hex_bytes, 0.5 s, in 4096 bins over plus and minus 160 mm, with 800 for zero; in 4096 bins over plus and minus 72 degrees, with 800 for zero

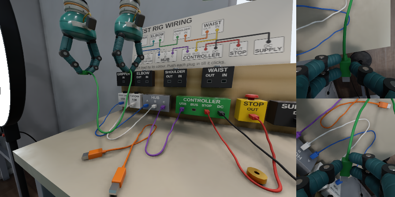R -65 -49 349, -6 99 9, -82 0 -57, 8, tips 0 -13 145, 12 13 146, -12 13 147. L -208 -42 331, -5 99 9, -63 4 -78, 10, tips 0 13 145, 12 -14 146, -12 -13 146. Base. Head 0 9. Camera 171, 0 16 99, 100 0 0

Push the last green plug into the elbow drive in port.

8B96807EC8067F593DFFF8008008008008008008008008008D95CD77484F804A30FFF800800800800800800800800800800800800800800
